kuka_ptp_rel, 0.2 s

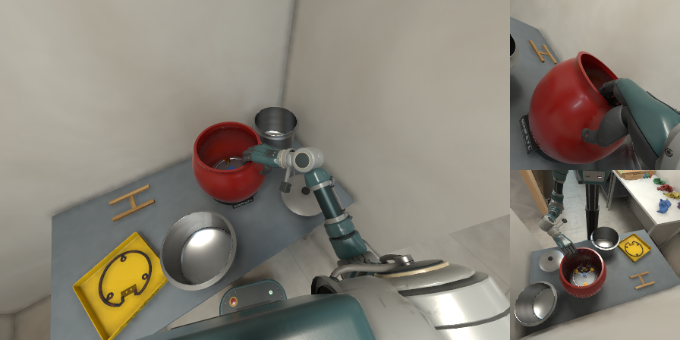R joints 5 20 -4 109 59 -63 -45, 510 -94 246, 29 26 -92, 55 74 38, 55, tips 15 13 124, 21 85 125, 4 80 125, -12 80 122, -28 84 109. Torso joints 858. Base. Head -12 56. Camera 122 -18 817, 55 -11 -83, -21 -98 0

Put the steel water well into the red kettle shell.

GRIP(52.6)
SET_index({index_x 0.0, index_y -1.4, index_z 0.2})
